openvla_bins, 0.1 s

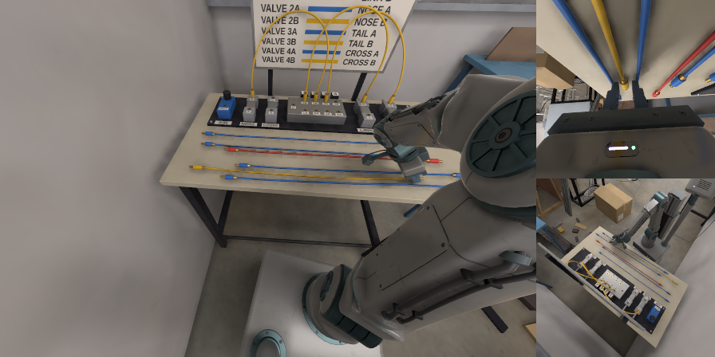R 451 -10 553, 67 49 56, 7 -79 60, 22. Base. Camera 454, 0 -61 -79

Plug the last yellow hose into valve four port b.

124 124 123 128 128 128 52 128 128 128
